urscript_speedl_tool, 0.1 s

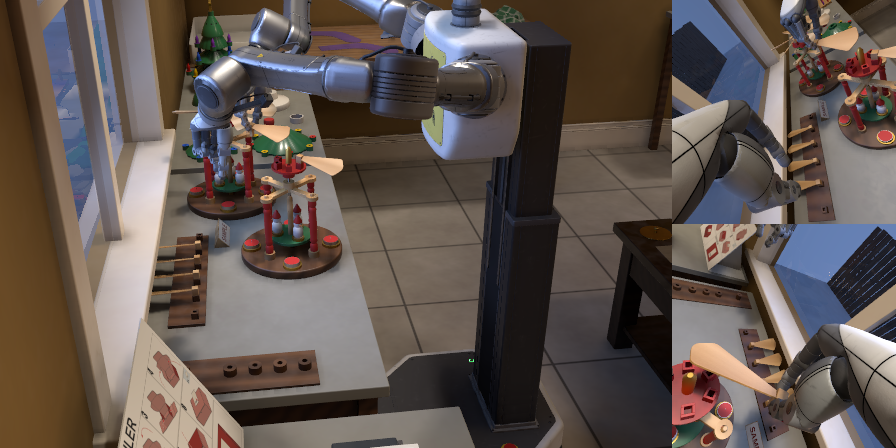R -214 679 1817, 2 100 1, -60 2 -80, 2, tips 17 38 134, 17 63 135, 7 49 68, -11 47 60. L -244 643 1471, 0 100 0, 45 0 -89, 9, tips 15 -32 135, 16 -68 135, 7 -47 80, -11 -43 71. Base. Camera 1015, -1 47 89, 100 2 0

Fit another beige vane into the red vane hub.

speedl(in_tool([0.075, -0.028, -0.032, 0.02, 0.00, -0.72]), a=5) # right
rq_move(255) # right
set_thumb([0.000, 0.000, 0.000]) # right
set_index([0.000, 0.000, 0.000]) # right
set_middle([0.000, 0.000, 0.000]) # right
set_ring([0.000, 0.000, 0.000]) # right
speedl(in_tool([0.000, 0.000, 0.000, 0.00, 0.00, 0.00]), a=5) # left
rq_move(231) # left
set_thumb([0.000, 0.000, 0.000]) # left
set_index([0.000, 0.000, 0.000]) # left
set_middle([0.000, 0.000, 0.000]) # left
set_ring([0.000, 0.000, 0.000]) # left
set_base([0.000, 0.000, 0.00])
